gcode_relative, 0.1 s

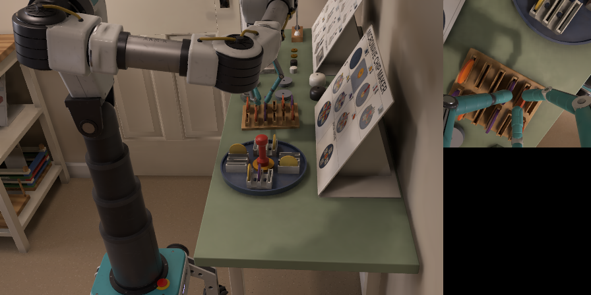R 433 159 953, -1 -1 -100, -100 1 1, 15, tips 0 -14 200, 12 7 200, -12 7 200. Base. Camera 498 -1119 1680, -13 81 -57, 99 9 -9

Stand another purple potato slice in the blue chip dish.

G91 G1 X0.5 Y0.5 Z-0.5 A0.0 B0.0 C0.0 S15.2
